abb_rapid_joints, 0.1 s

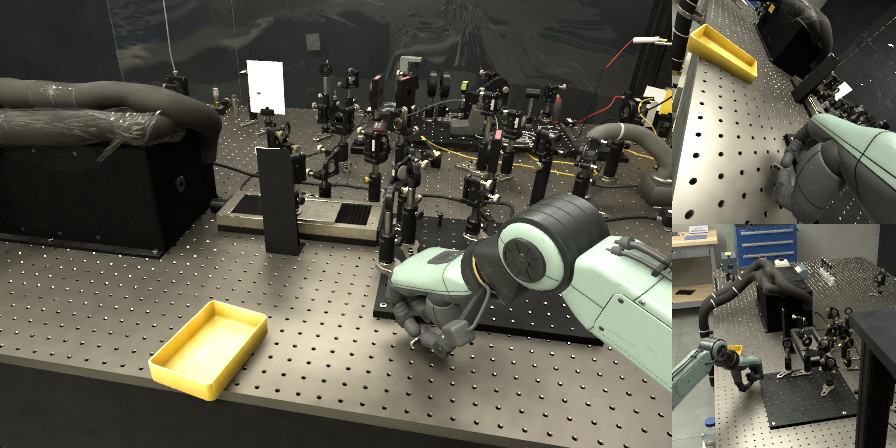R joints -48 -5 108 -7 -61 -1, 418 351 7, 16 -3 -99, 67 73 9, 0, tips 22 44 128, 25 66 131, 8 52 83, -13 48 73. Torso joints 781. Camera -72 367 438, 86 17 -48, 20 -98 0
MoveAbsJ [-47.7,-4.8,107.6,-7.5,-60.9,-1.1], vmax, fine, tool0;
g_MoveTo 0.0;
Set_thumb [22.5,43.9,128.4];
Set_index [25.3,66.1,130.7];
Set_middle [8.2,51.8,83.2];
Set_ring [-13.4,48.4,73.5];
Set_torso [780.9];

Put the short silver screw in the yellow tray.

MoveAbsJ [-47.7,-4.5,109.7,-7.3,-63.3,-1.5], vmax, fine, tool0;
g_MoveTo 0.1;
Set_thumb [23.1,46.6,127.4];
Set_index [25.2,62.2,129.5];
Set_middle [8.2,51.8,79.2];
Set_ring [-13.4,49.4,70.5];
